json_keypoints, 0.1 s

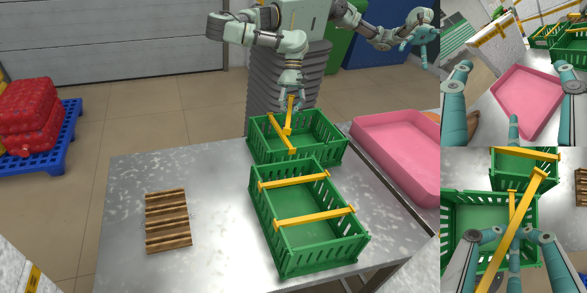R 520 -329 223, 42 -25 -87, -59 -80 -5, 10, tips 0 -21 147, 8 6 143, -6 6 144. L 521 284 357, 73 -62 -29, -64 -77 2, 142, tips 0 82 147, 71 -41 147, -71 -41 147. Base. Camera 1189 -857 776, -70 27 -67, 37 93 -1
{"right": {"points": [470.0, -298.8, 328.4, 528.8, -316.6, 224.2, 511.1, -340.7, 222.6], "thumb": [0.0, -20.6, 146.7], "index": [7.8, 5.7, 143.3], "middle": [-6.5, 5.7, 144.1]}, "left": {"points": [433.5, 358.2, 391.9, 469.4, 221.8, 359.0, 573.3, 346.1, 355.9], "thumb": [0.0, 82.0, 146.6], "index": [71.1, -41.0, 146.5], "middle": [-71.1, -41.0, 146.5]}, "base": [0.0, 0.0, 0.000]}

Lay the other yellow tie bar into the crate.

{"right": {"points": [470.6, -238.2, 327.3, 532.5, -241.4, 224.0, 525.9, -260.2, 222.6], "thumb": [0.0, -2.4, 137.9], "index": [6.8, -4.2, 140.3], "middle": [-3.3, -9.1, 138.1]}, "left": {"points": [433.4, 358.3, 391.9, 469.2, 221.9, 358.9, 573.2, 346.2, 355.9]}, "base": [0.2, 0.1, 0.000]}
